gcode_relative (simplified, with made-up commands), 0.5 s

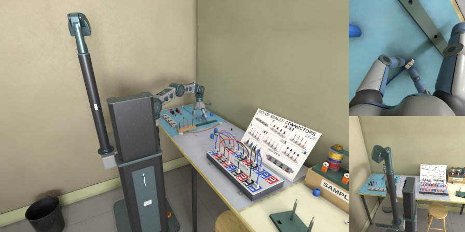R 281 -660 18, -6 0 -100, -1 100 0, 21, tips 0 -20 158, 124 0 138, 0 20 157, -124 0 138. Base. Camera -1062 148 731, 84 -35 -40, -41 -91 -5

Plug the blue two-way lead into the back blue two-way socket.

G91 G1 X0.0 Y0.5 Z-1.7 A0.0 B0.0 C0.0 S10.4
M100 (thumb) 0.0 5.0 -0.2
M100 (middle) 0.0 -4.3 0.1
